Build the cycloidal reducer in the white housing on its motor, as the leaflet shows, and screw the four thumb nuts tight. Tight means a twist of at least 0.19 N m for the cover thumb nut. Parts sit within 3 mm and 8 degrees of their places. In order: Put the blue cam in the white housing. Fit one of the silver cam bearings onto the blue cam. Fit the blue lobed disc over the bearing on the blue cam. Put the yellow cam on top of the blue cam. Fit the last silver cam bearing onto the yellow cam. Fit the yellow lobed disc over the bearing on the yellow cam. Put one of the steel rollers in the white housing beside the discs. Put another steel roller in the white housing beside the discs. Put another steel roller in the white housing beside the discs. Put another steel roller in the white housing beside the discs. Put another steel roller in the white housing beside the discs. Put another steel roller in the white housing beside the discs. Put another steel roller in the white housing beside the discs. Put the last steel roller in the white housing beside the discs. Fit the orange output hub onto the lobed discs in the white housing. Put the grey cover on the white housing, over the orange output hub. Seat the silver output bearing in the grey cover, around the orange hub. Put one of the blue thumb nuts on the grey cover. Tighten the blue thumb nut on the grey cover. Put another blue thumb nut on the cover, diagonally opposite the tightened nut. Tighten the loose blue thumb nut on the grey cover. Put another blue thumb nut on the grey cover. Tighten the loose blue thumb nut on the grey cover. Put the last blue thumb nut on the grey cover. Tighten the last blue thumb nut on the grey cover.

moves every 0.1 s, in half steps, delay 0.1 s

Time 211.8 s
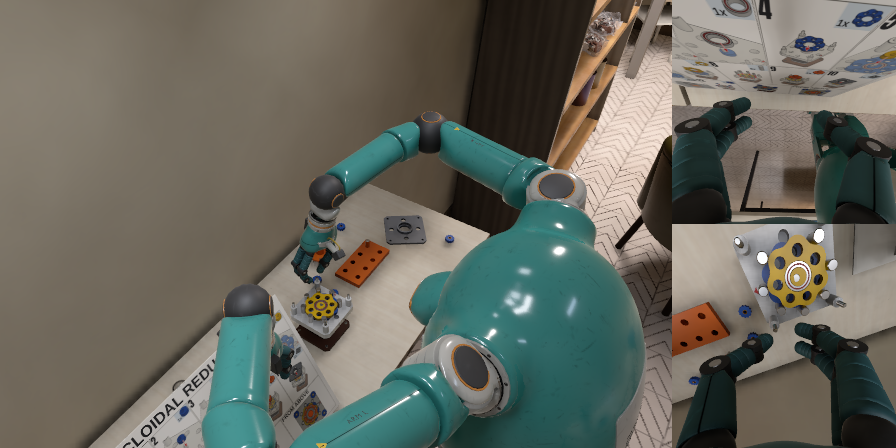C543 R487733468484599499423487437023t500479646i512520647m488520646e559671514 L467714374502600500559499581073t500546646i512456647m488455647e478642303

R559516591
R560518590503500498500
R559518588505500497500
R558516589505500497500
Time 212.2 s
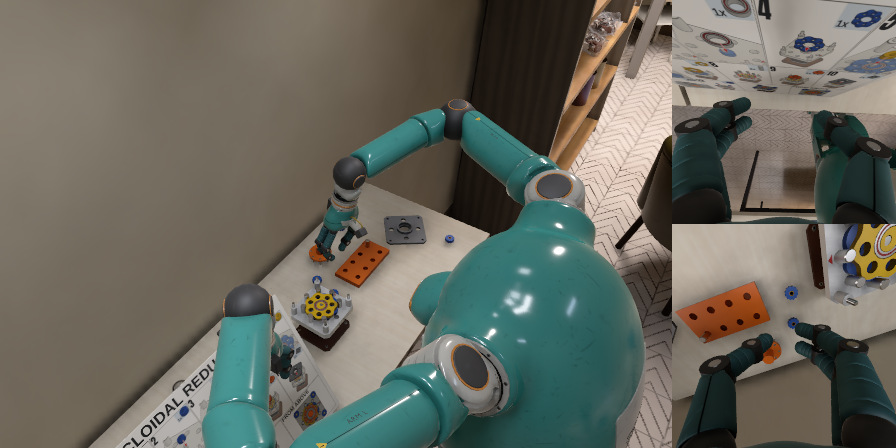C543 R500737488485599502423490437024t500479646i512520647m488520646e576671523 L467714374502600500559499581073t500546646i512456647m488455647e478642303

R558516589503500498500e577490523
R557520587503500498500e574490518
R552528579503500498500e564498512
R544536569503500498500e551504508
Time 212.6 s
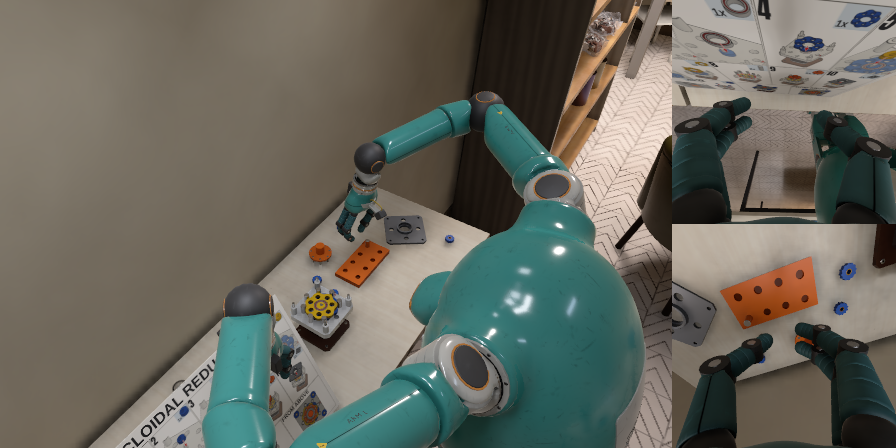C543 R513741507487599505423493437024t500479646i512520647m488520646e592670527 L467714374502600500559499581073t500546646i512456647m488455647e478642303

R527540544
R510538517
R502522503
hold
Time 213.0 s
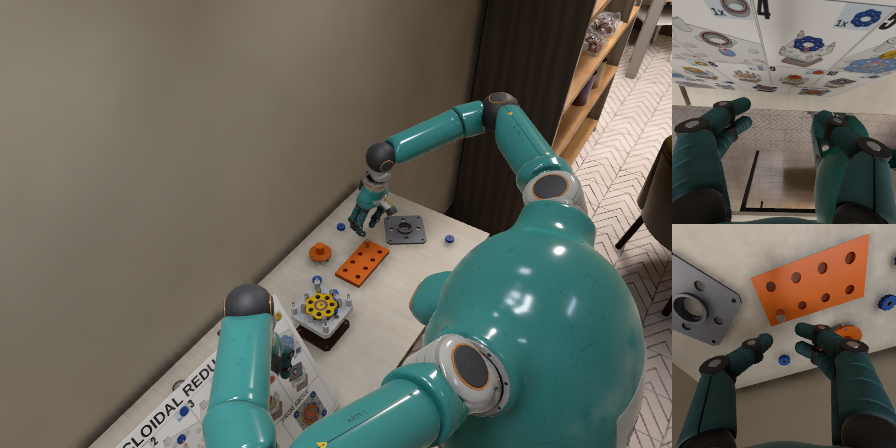C543 R518749515487599506423494436024t500479646i512520647m488520646e596672528 L467714374502600500559499581073t500546646i512456647m488455647e478642303

R500500500
hold
hold
R500522500
R500542500500502500500
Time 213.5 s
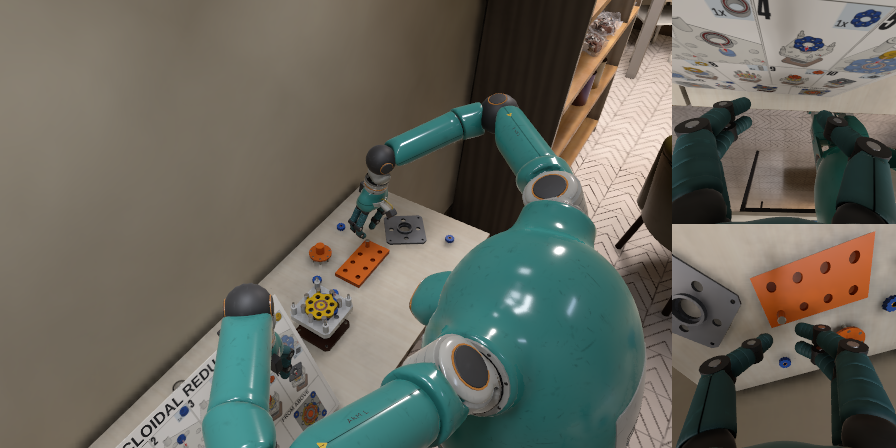C543 R518749515487599506423494437024t500479646i512520647m488520646e596673528 L467714374502600500559499581073t500546646i512456647m488455647e478642303

R500546500
R500536500
R500520500
hold
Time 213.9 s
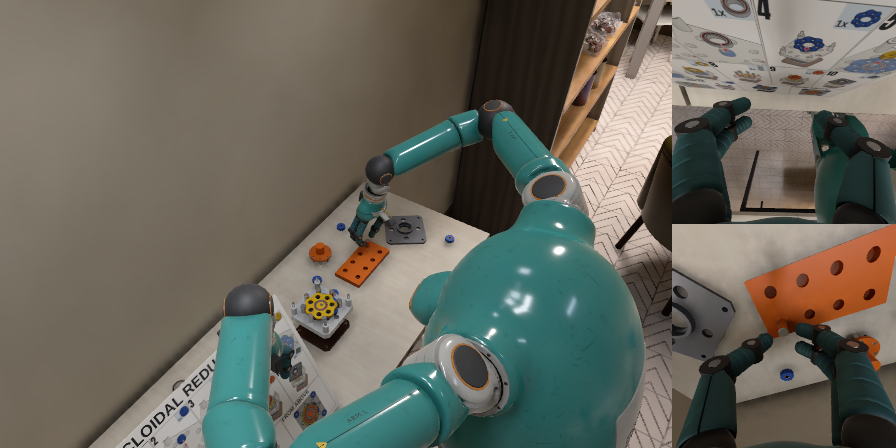C543 R518758515488599506422494437024t500479646i512520647m488520646e595677528 L467714374502600500559499581073t500546646i512456647m488455647e478642303

R500500500
hold
Rt500505500i500495500m500496500
Ri500494500m500495500
Rt500505500
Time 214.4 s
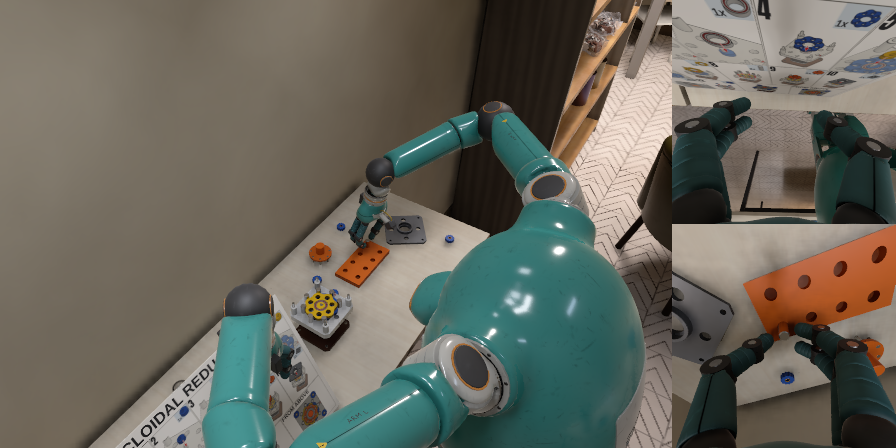C543 R519759515488599506422494437018t500482646i512517647m488517647e595678528 L467714374502600500559499581073t500546646i512456647m488455647e478642303

Rt500505500i500494500m500495500
Rt500505500i500494500m500495500
Rt500505500i500494500m500495500
Rt500505500i500494500m500495500
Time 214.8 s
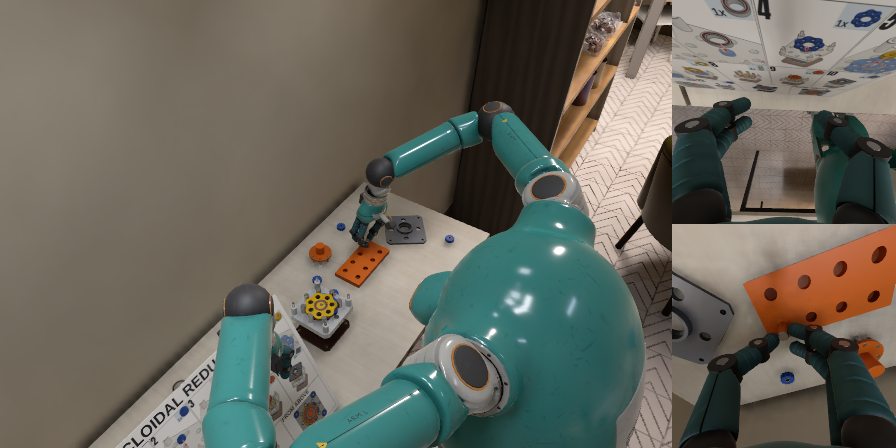C543 R519759515488599506422494437007t500487646i512511647m488512647e595678528 L467714374502600500559499581073t500546646i512456647m488455647e478642303

Rt500500499i500499499m500495500
Rt500500499m500495500
Rm500495500
Rt500505499i500495499m500499499
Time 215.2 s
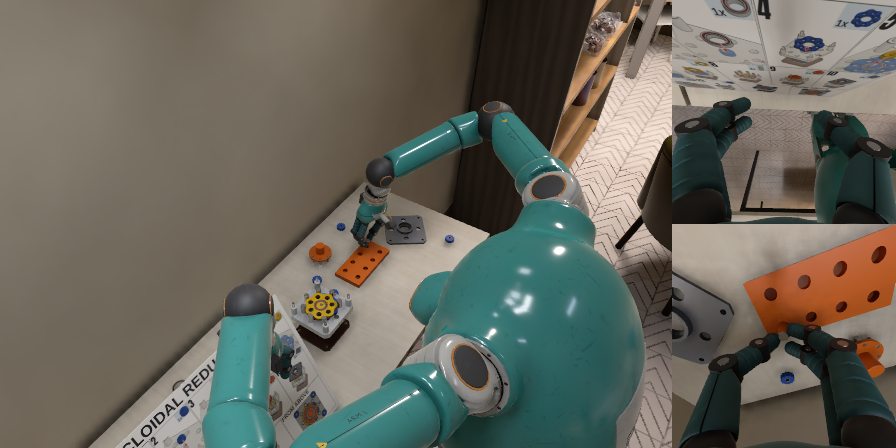C543 R519759515488599506422494437005t500487645i512511647m488507647e595678528 L467714374502600500559499581073t500546646i512456647m488455647e478642303

Rt500507498i500494498m500499498
R500498500t500506498
R500484500i500493498
R499466498
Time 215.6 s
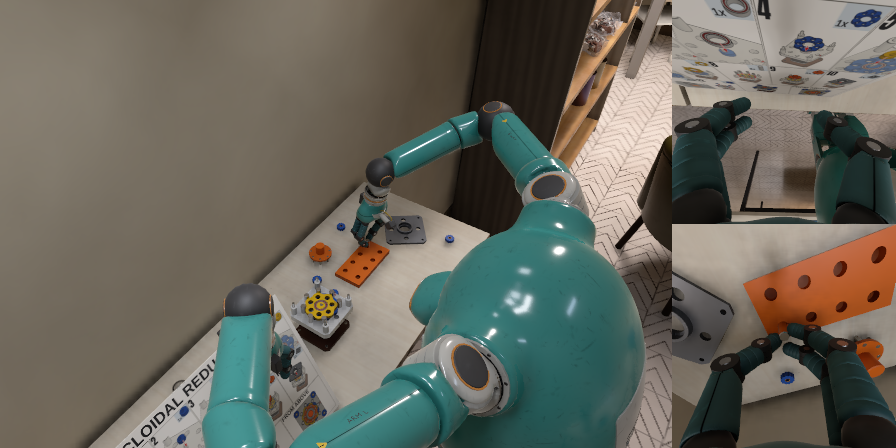C543 R519758515488599506422494437002t500489645i512511647m488505645e595678528 L467714374502600500559499581073t500546646i512456647m488455647e478642303

R498448488t500504499
R495436475m500500501
R487436452
R478448429e459478493
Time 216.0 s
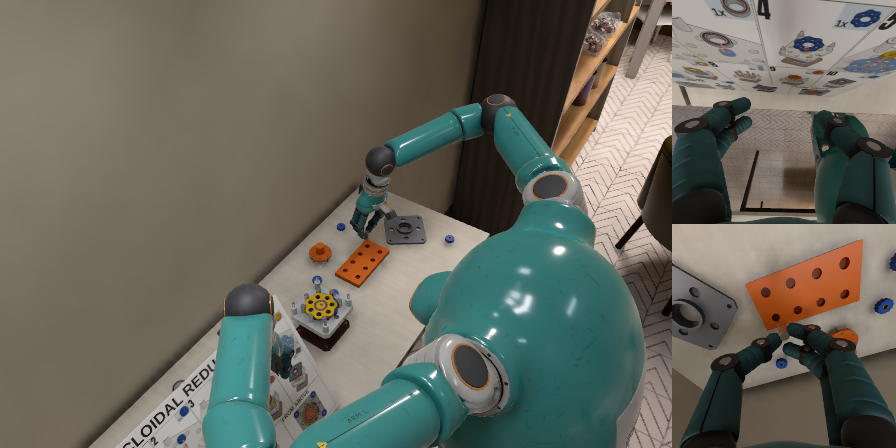C543 R517745510487599506422494437002t500489646i512511648m488506645e594672528 L468714374502600500559499581073t500546646i512456647m488455647e478642303

R472462415
R471472408
R472478406
R472480406
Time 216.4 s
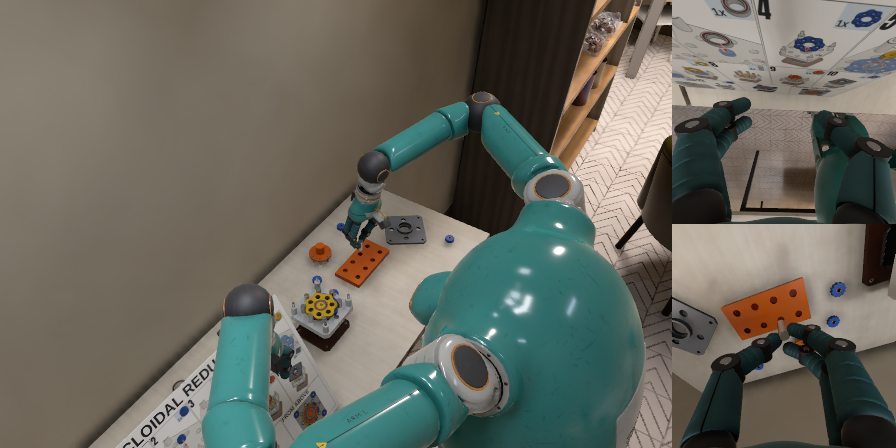C543 R511738490487599506422494437002t500489646i512511648m488506646e581670525 L467714374502600500559499581073t500546646i512456647m488455647e478642303

R470478407
R470478407499500498500
R470478407e422490459
R472478406e423486454
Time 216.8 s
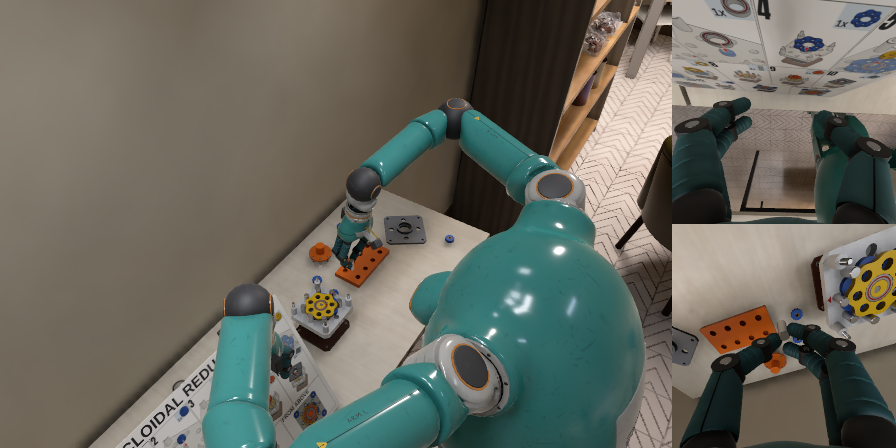C543 R504733469488599506422494437002t500489646i512511648m488506646e564669518 L467714374502600500559499581073t500546646i512456647m488455647e478642303

R472480406
R471484408500498500500
R473494416
R477506428
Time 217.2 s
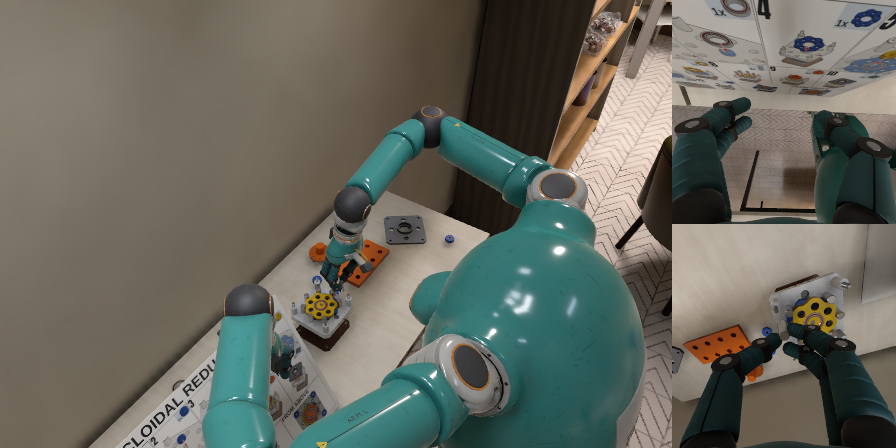C543 R497730449488599506423494437002t500489646i512511648m488506646e548668506 L467714374502600500559499581073t500546646i512456647m488455647e478642303

R486520455
R495528482
R500522496
R500508500
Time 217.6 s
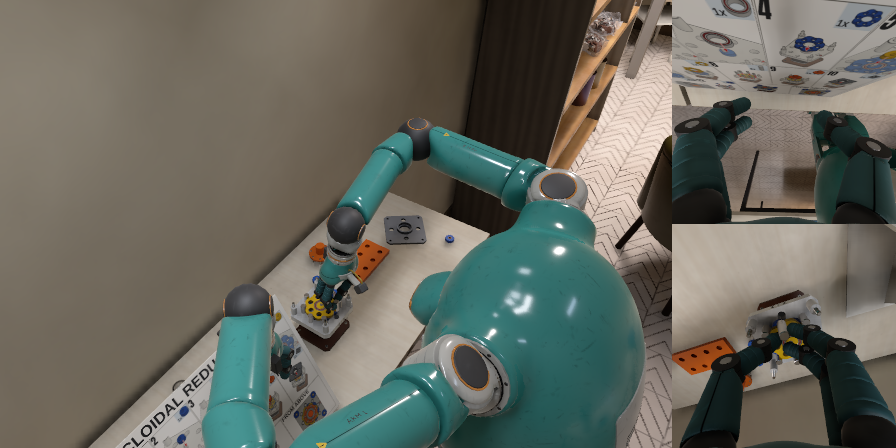C543 R495735443488599506423494437002t500489646i512511648m488506646e544671501 L467714374502600500559499581073t500546646i512456647m488455647e478642303

hold
hold
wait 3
R500500500497500502500
R501502502490500506500
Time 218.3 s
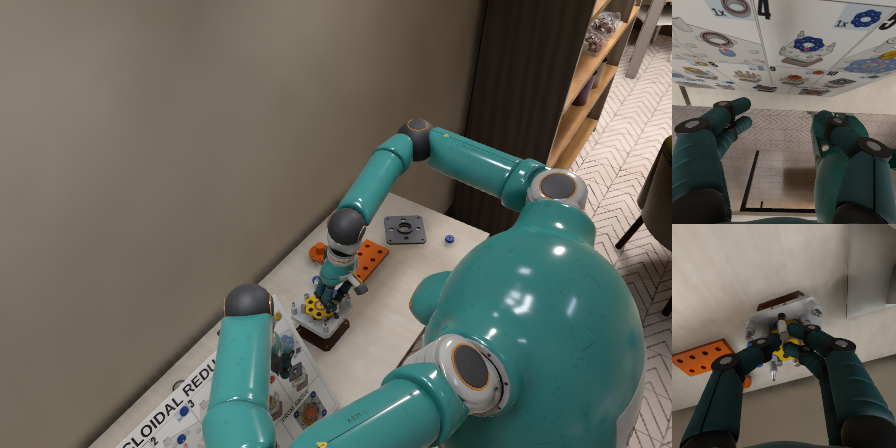C543 R495735443487599505423493437002t500489646i512511648m488506646e544672502 L467714374502600500559499581073t500546646i512456647m488455647e478642303

R502502503489500504500
R503500501494500501500
R502500499
R499504498
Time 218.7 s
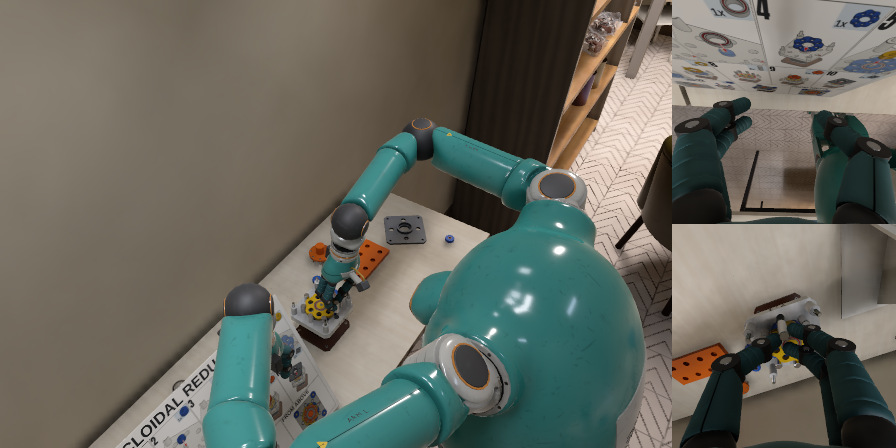C543 R496735443485599500423488437002t500489646i512511648m488506646e547673505 L467714375502600500559499581073t500546646i512456647m488455647e478642303

R500508500
R500508500
R500508500
R500508500
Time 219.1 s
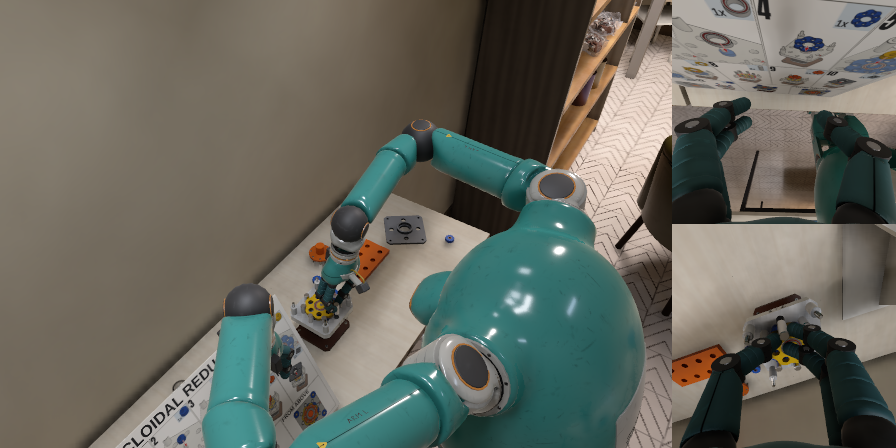C543 R496737443485599500423488437002t500489646i512511648m488506646e547674504 L467714374502600500559499581073t500546646i512456647m488455647e478642303

R500508500
R500508500
R498508501
R498508501
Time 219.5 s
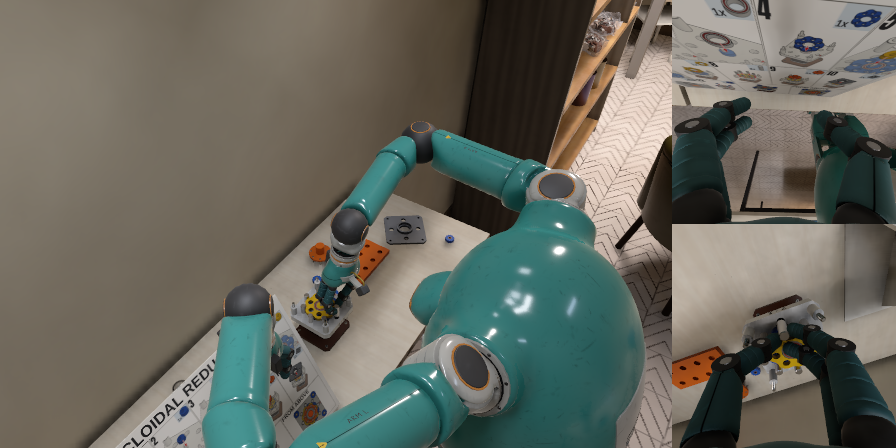C543 R496738443485599500423488437002t500489646i512511648m488506646e547675504 L467714374502600500559499581073t500546646i512456647m488455647e478642303

R498510501
R498510501
R500508500
R500506500
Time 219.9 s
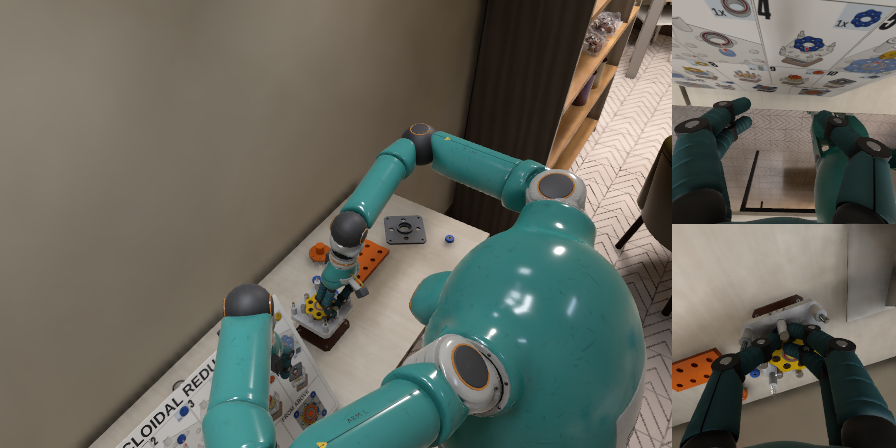C543 R495740444485599500423488437001t500490645i512510647m488506646e547676504 L467714374502600500559499581073t500546646i512456647m488455647e478642303

Rt500505498
hold
Rm500499500
Rt500504498
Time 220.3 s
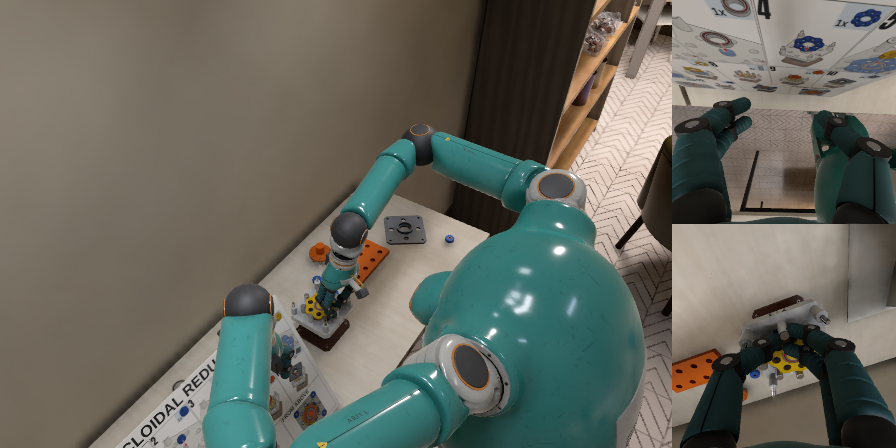C543 R495741444485599500423488437001t500490645i512511648m488505646e547677504 L467714374502600500559499581073t500546646i512456647m488455647e478642303

hold
R500498500
R500490500
R500482500
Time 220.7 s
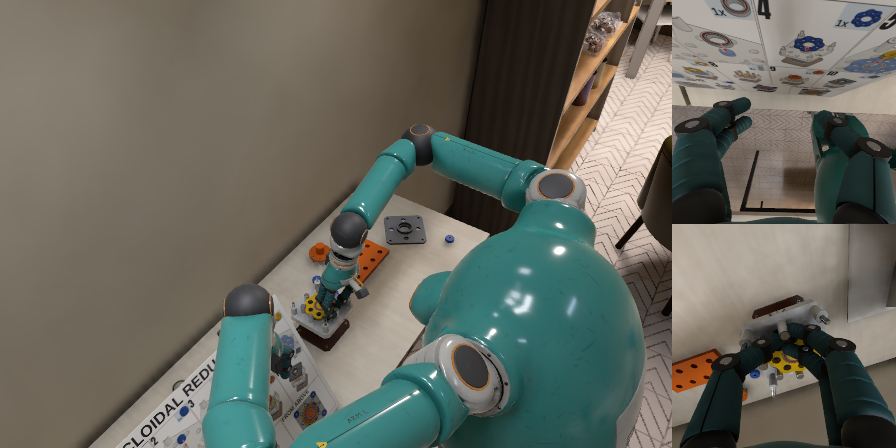C543 R495740444485599500423488437001t500490645i512511648m488505646e547676504 L467714374502600500559499581073t500546646i512456647m488455647e478642303

R500480500
R500480500
R500480500
R500486500
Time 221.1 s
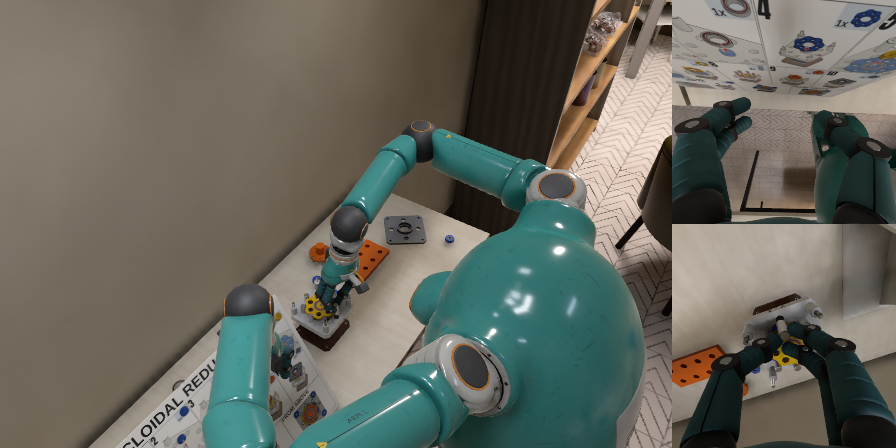C543 R495736443485599500423488437001t500490645i512511648m488505646e547674505 L467714374502600500559499581073t500546646i512456647m488455647e478642303

R500494500
hold
hold
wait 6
R503500501497500502500t500504499i500492497
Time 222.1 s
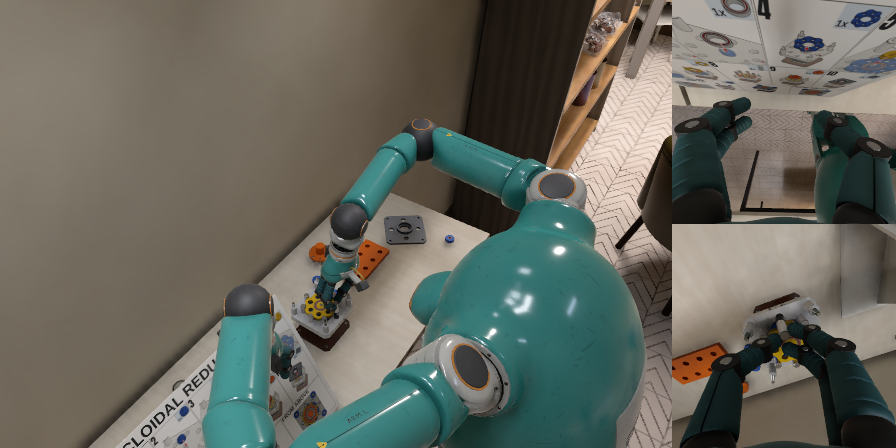C543 R495735443485599500423488437001t500490645i512511648m488505646e547673504 L467714374502600500559499581073t500546646i512456647m488455647e478642303

R503500501493500504500
R503500501493500504500
R502504499
R500506500e501498502
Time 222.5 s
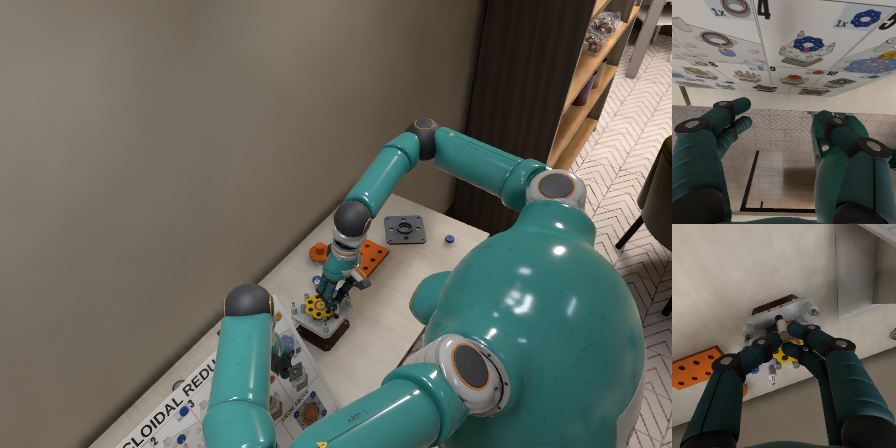C543 R496735443482598496423484438001t500490646i512511648m488505646e549675507 L467714375502600500559499581073t500546646i512456647m488455647e478642303

R500508500e498498501
R498508501
R500508500
R500508500
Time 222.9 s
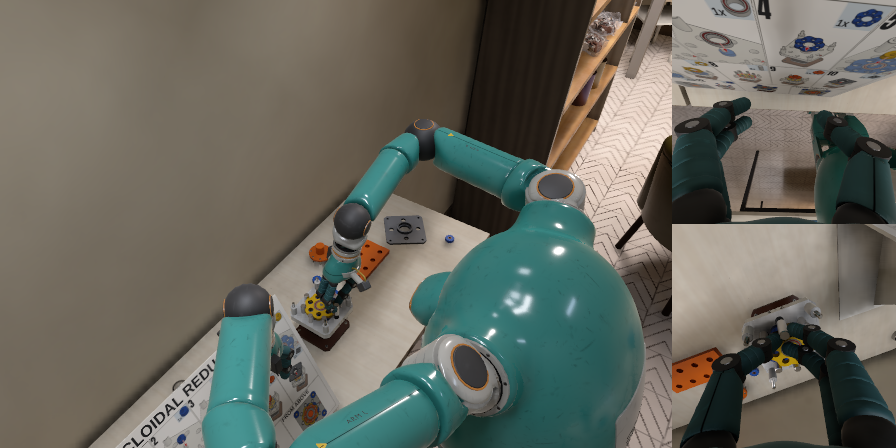C543 R496737444483598496423484438001t500490646i512511648m488505646e549675507 L467714374502600500559499581073t500546646i512456647m488455647e478643303

R500510500
R500510500
R498508501
R498508501
